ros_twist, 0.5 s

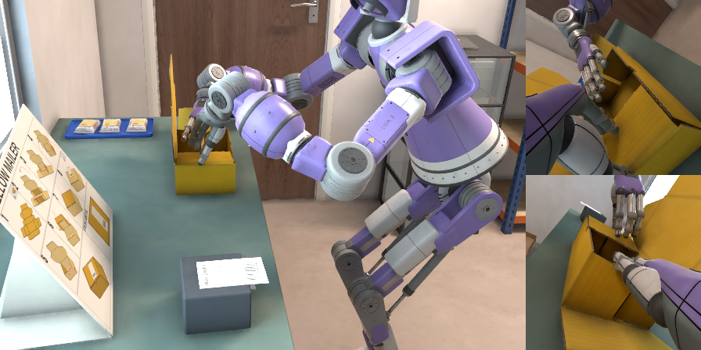R 540 -114 837, 3 35 -93, 33 88 34, 28, tips 52 105 75, 26 143 97, 4 153 102, -17 146 97. L 563 120 918, 38 -2 -92, 3 100 0, 50, tips 16 -22 126, 21 -82 129, 4 -91 125, -12 -95 121. Base. Camera 613 1393 1480, -14 -89 -44, -99 14 2

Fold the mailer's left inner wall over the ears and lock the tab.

right_twist: {linear: {x: 0.000, y: 0.000, z: 0.000}, angular: {x: 0.00, y: 0.00, z: 0.00}}
right_gripper: {position: 0.030}
right_thumb: {thumb_x: 0.005, thumb_y: -0.002, thumb_z: 0.000}
right_index: {index_x: 0.000, index_y: 0.000, index_z: 0.000}
right_middle: {middle_x: 0.000, middle_y: 0.000, middle_z: 0.000}
right_ring: {ring_x: 0.000, ring_y: 0.000, ring_z: 0.000}
left_twist: {linear: {x: 0.003, y: -0.013, z: -0.049}, angular: {x: -0.01, y: -0.13, z: 0.00}}
left_gripper: {position: 0.072}
left_thumb: {thumb_x: -0.002, thumb_y: 0.043, thumb_z: -0.005}
left_index: {index_x: 0.001, index_y: -0.014, index_z: -0.011}
left_middle: {middle_x: 0.000, middle_y: 0.008, middle_z: 0.000}
left_ring: {ring_x: 0.000, ring_y: 0.015, ring_z: 0.000}
cmd_vel: {linear: {x: 0.000, y: 0.000}, angular: {z: 0.000}}
